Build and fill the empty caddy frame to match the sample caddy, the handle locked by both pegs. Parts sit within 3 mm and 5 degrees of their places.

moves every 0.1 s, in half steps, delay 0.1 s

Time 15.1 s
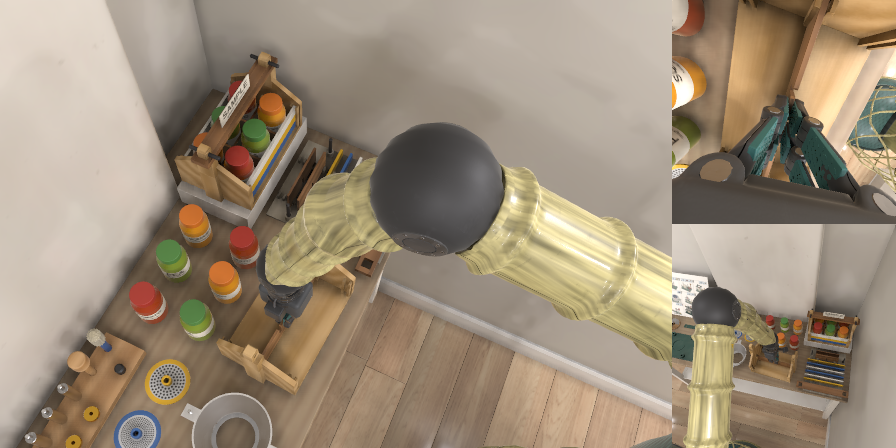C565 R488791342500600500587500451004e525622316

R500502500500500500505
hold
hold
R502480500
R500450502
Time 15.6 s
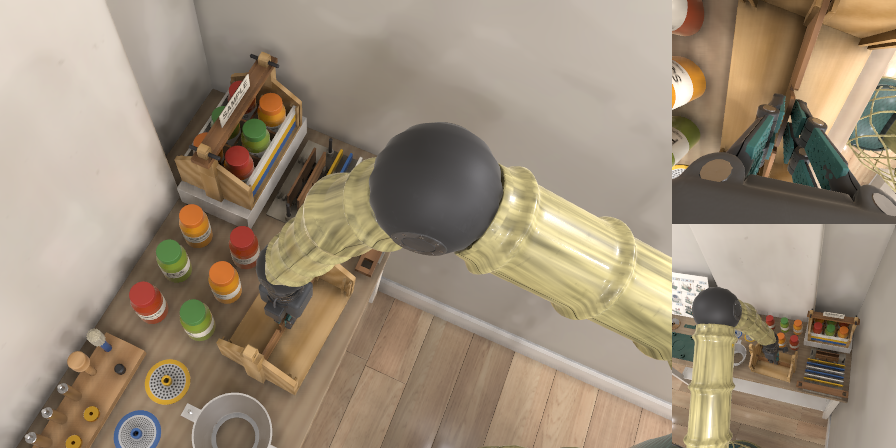C565 R488790342500600500587499451011e526621316

R500422504
R503404508e541428484
R502398518e545426489
R501400532500498500500
R505410548
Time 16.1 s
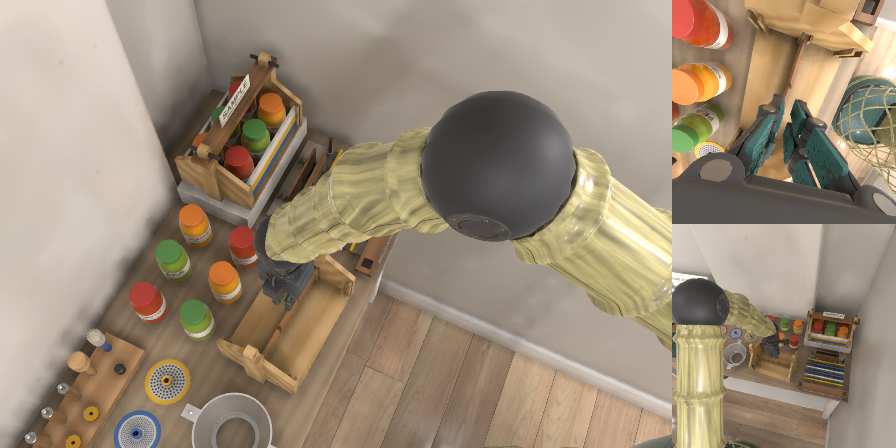C565 R488766346500600500588500452011e537603312

R507424566500498498500
R507446584500498498500
R506472598
R507496606500498500500
R507516604500496500500
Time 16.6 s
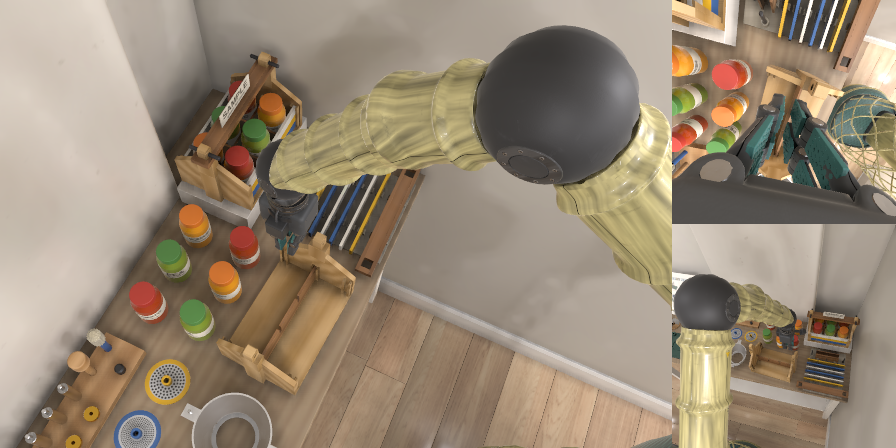C565 R490753367500600500588500453011e543597320

R508528600
R506536598502498500500
R508544596502498500500
R508550592
R507554588500498502500
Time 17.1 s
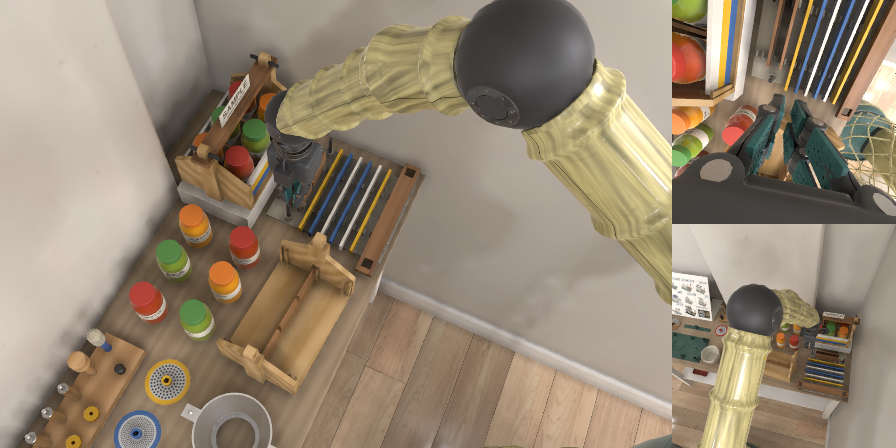C565 R492763394501600500589499455011e544608340

R507558586
R507562584502498502500e503568568
R504564576502498500500e502572562
R504558560e501564548
R502546538e499548530
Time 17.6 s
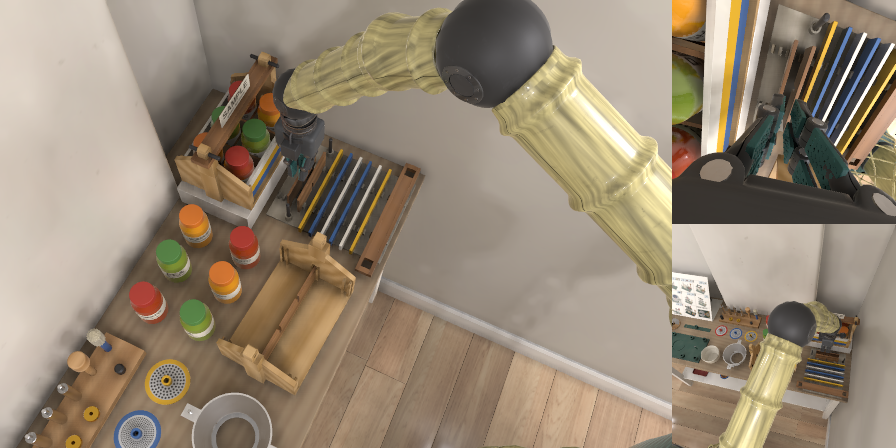C565 R494781418501600499590499457011e544630361

R500532516e498530516
R500520502e497516506
R500510498e496508500
hold
hold
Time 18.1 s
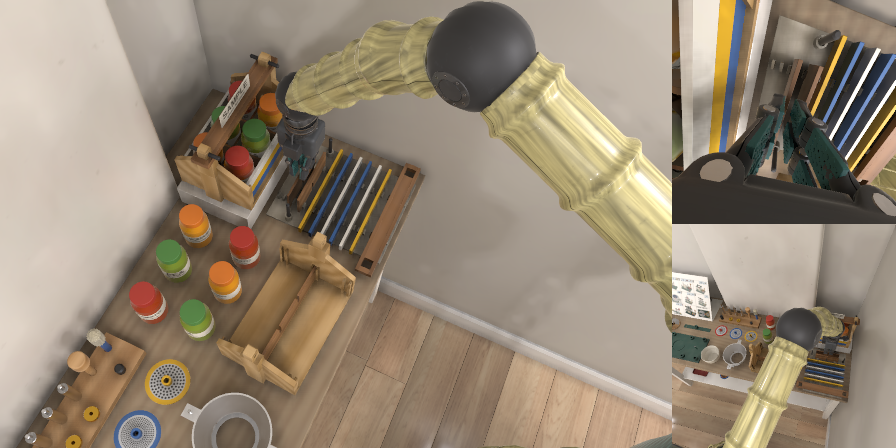C565 R494786420501600500590499457011e543635363

hold
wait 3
R498498498
hold
hold
hold
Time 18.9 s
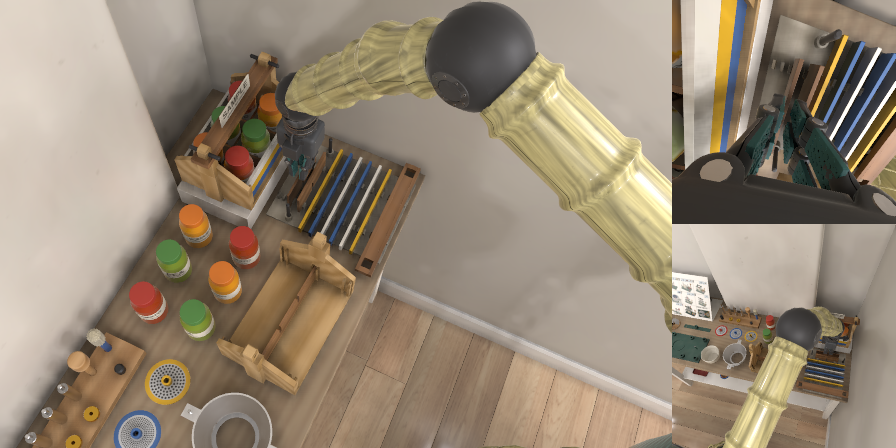C565 R493786420500600500590499457011e543634363

R500514498
R500528498
R500532498
R500524500
R502516498
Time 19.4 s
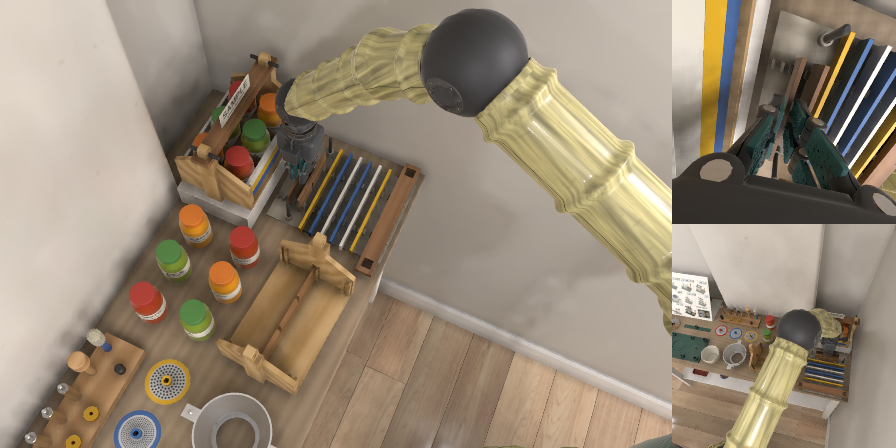C565 R493791420501600500590499457011e542639364

R500508498
hold
hold
R500500500
hold
R500500498500500500489
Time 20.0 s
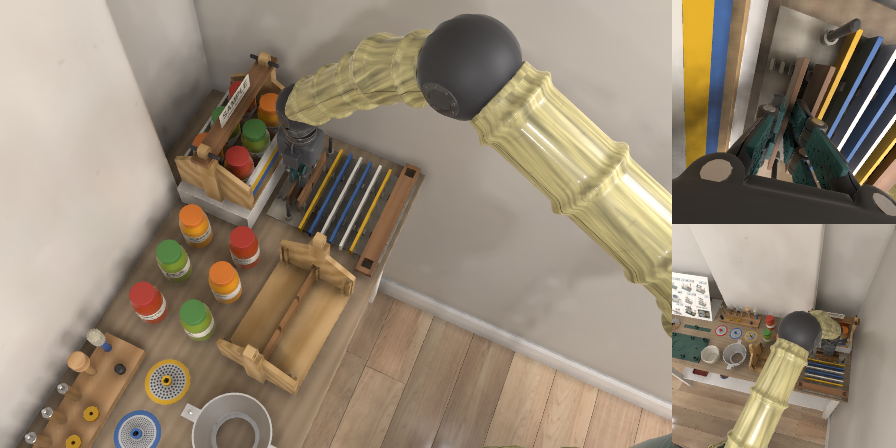C565 R493793420501600500590499457011e542640364

hold
hold
hold
R500494500
R500466500500496500500
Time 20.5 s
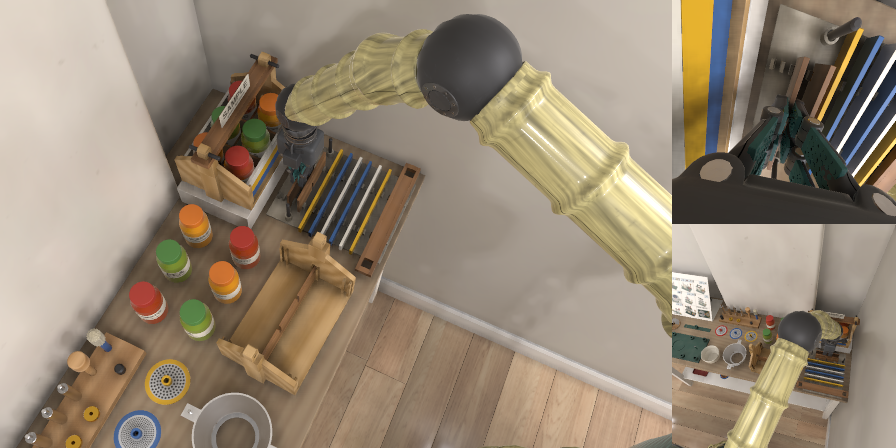C565 R493793420501600500590499457004e542640364

R500436498500490500500
R499412492500478500500
R501402488500468500500
R500398482500464500500
R499402476500462498500
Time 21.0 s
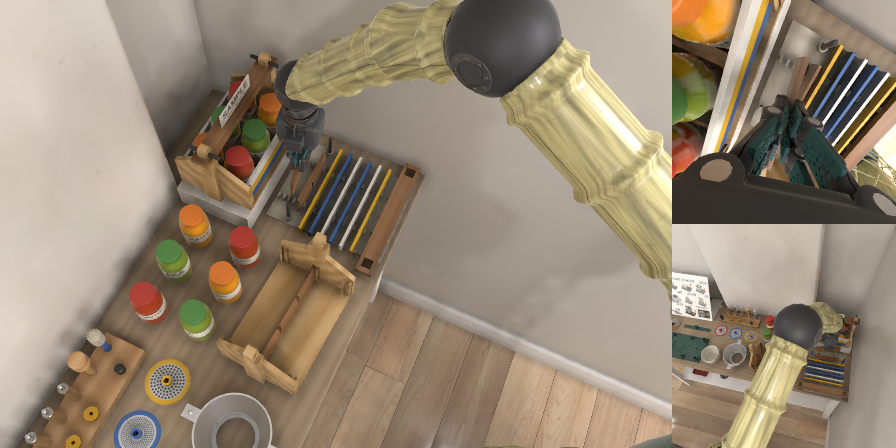C565 R493773418500600500597500474004e547626362

R498406464500462498500
R499410452500462498500
R500418438500462500500
R498430428498462500500
R497446416498462498500
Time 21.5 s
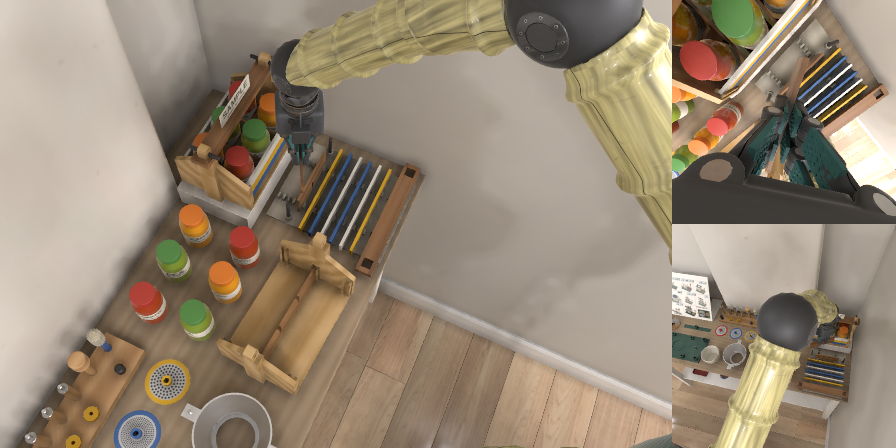C565 R493750405499600501599501510004e556605354

R496464408500462498500e519454466
R496482402500464498500
R498496400498464500500
R498514400498462500500
R498526404500462500500
